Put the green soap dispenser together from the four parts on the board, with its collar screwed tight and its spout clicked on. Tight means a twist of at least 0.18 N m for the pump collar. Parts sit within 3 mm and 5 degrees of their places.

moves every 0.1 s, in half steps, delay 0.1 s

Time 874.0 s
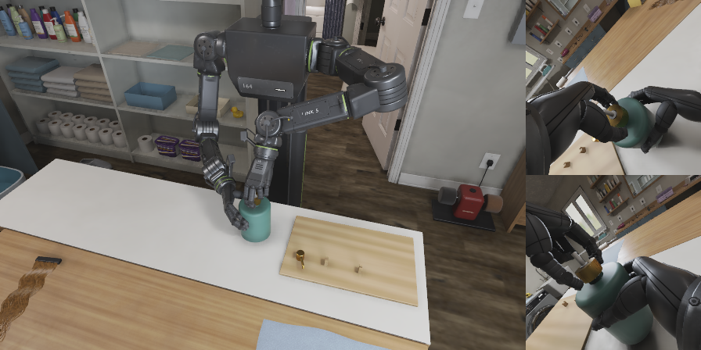C538 R491668423588524460459500409081t512492604i517591603m503588605r489589602l476582588e444668535 L492655423500600503527498596036t513484605i520435606m505436605r492466554l482468549e570585444

L503494501496436496500t500495499i500502499m500502499
L504496500496510497500t501486496i499506498m500506497r500500498l501499498
L503498501499576498500t502481494i499508498m500507497e548482507
L503498501499620498500t502486496i499505499m500505498r500500498
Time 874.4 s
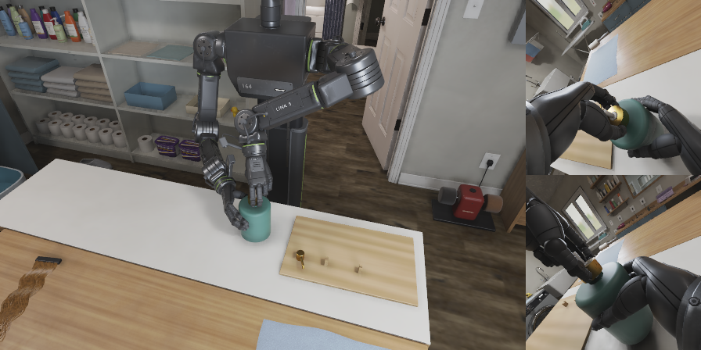C538 R490668423588524460459500409081t512492604i517591603m503588605r489589602l476582588e444668535 L491654423500600500483500598030t512481605i520439605m505439605r492466555l482467550e556577444

L504498503500644500500t501485496i499507499m500505499r499500498l500500498e608500516
Ri501486504m500487501r501493502 L502498504500652500500t501483495i499508498m500506498r499500498e609512517
L502500504500656500500t501481495i499509498m500507498r500500498l500500498
L502498504499642503500t501482495r500500498l500500498
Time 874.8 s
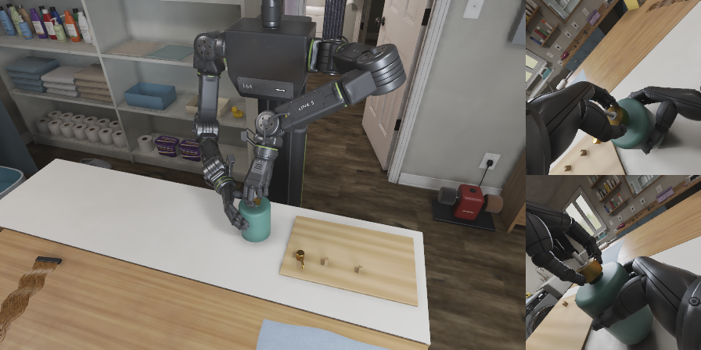C538 R491668424588524460459500409081t512492604i517591603m503588605r489589602l476582588e444668535 L492655423501600501548498587029t513480604i520438605m505439605r491466552l482467547e570576446

L500496500498622505500i499510498m500509498r500500498e524494508
Rt501532503r500494501 L499496498498602505500i499512498r500500498l500499498e527538500
L496496497498602505500e534600492
L499498498499616503500
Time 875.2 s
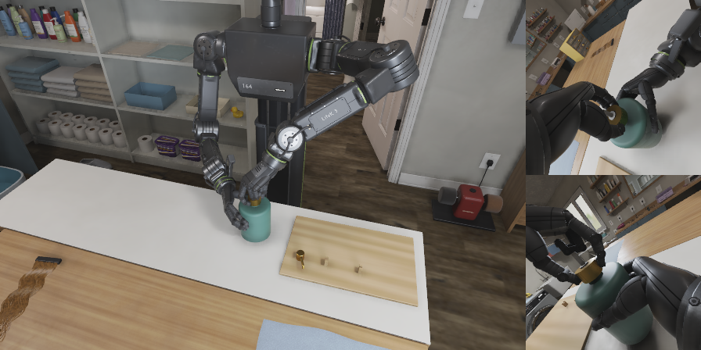C538 R490669423588524460459500409081t512492604i518591603m503588606r490588603l476582588e444668535 L492655423502600500594498535028t512479604i520438605m504438605r492466550l482466545e577575448

L501496502503614505500t501489497i500506499m501505499
Lt499497500i500500499m500499500
L500496504503526505500t499500500i500498500m500498500l500501501
L499498503499462503500t499500500i500498500m499498500
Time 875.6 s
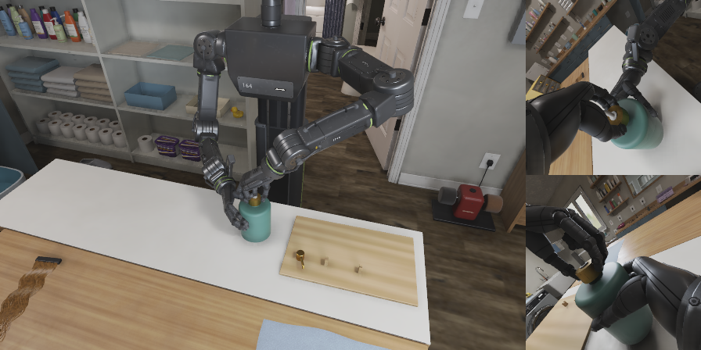C538 R490669423588524460459500409081t512491604i518591603m503588606r490588602l476582588e444667535 L492655423501600500598499480030t513481604i520438605m505439605r492466549l482466544e578591446

L501500502497416499500t500500499i500497501m500497500
L499498503500394500500t500501500i500497500m500497500
L499498507501388502500t500503500m500497500e508458507
L499496507499386503500t500504500m500499500r500500501e504494503
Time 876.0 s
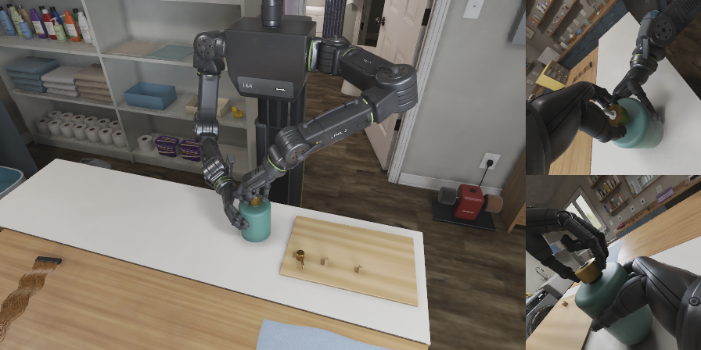C538 R490669423588524460459500409081t512491604i518591603m503588606r490588602l476582588e444667535 L492655422502600500599498510034t512482604i520435605m504436605r492466549l482467545e580586447

L498496505499374503500t500504500r500500502l500500501
L497494499497360504500m501500500r500499504
L496494497496350504500l500500501e431518478
L495494498495346503500t501496500i500503500m501500500r500500505l501501505e396482475
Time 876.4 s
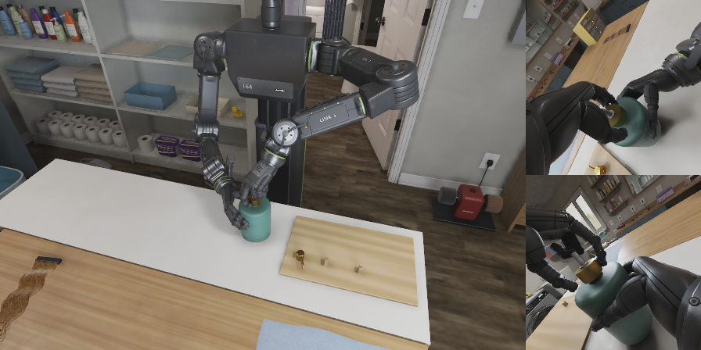C538 R490669423588524460459500409081t512491604i518591603m503588606r490588602l476582588e444668535 L492655424502600502573497568040t512486604i520434605m504434605r492466551l482467546e580586447

L496494500494344501500i500500501e359442481
L498494501495356498500t500495500i500499500e347420493
L502494499494400496500t500499500i500501500m500501500e381428503
L504494498494458496500t500493499i500506499m500505499r500500499l500499499e431440510
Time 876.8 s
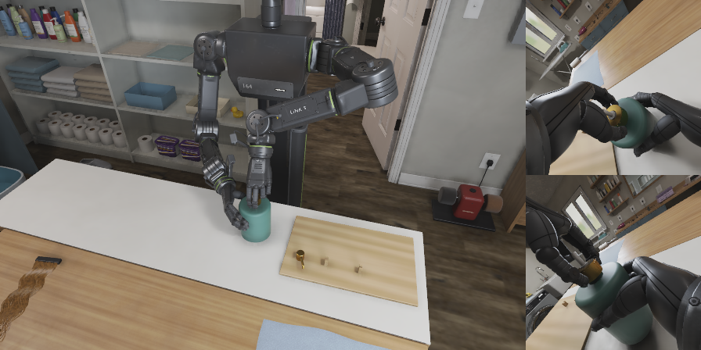C538 R490669423588524460459500409081t512491604i518591603m503588606r490588602l476582588e444668535 L491655423499600502501498600036t513483604i520434606m505434605r492466556l482468550e562581444

L504496500496532497500t500499500i500503500m500503500r500501500l500499500
L503498501499590498500t500502500i500504500m500505500
L504500503502628499500t500497500i500501500m500501500e605508509
L504500503500646500500t501485497i499506499m500506498r500500498l500500498e622528511
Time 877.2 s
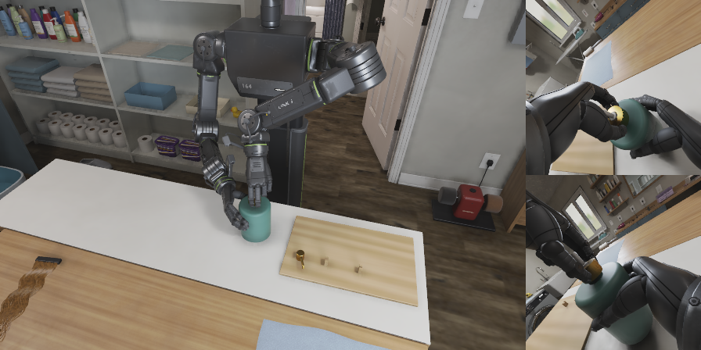C538 R490668423589524460459500409081t512491604i518591603m503588606r490588602l476582588e444668535 L491655423500600500498500600032t513482604i520438605m505437605r492467556l482467550e558573445

L504500504500652500500t502473492i499511498m500510497e614532515
Ri500487504r500493502 L504498503499650503500t502473491i499513497m500512496r500500497e586522516
L503498501499636503500i498514497m500513496l501500498e551506513
L500498500498620505500t501479493r500500498e534522506
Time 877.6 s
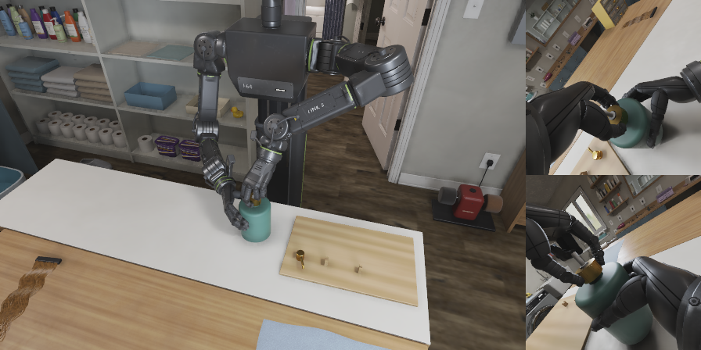C538 R490668423588524460459500409081t512491604i518591603m503588606r490588602l476582588e444668535 L492655423502600502569497572028t514478604i520439605m505438605r492467554l482467548e574577447

Rm499488501r500495501 L499498498498610505500t501484495i498510498m500510497r500500498l501500498e530564498
L499498498498614505500t501486496i499509498m500509498r500500498l500500498
L500498500500624504500t501489498i500506499m500506499r500500498
L499496503503606505500t500490498m500505499r500500498l500500498
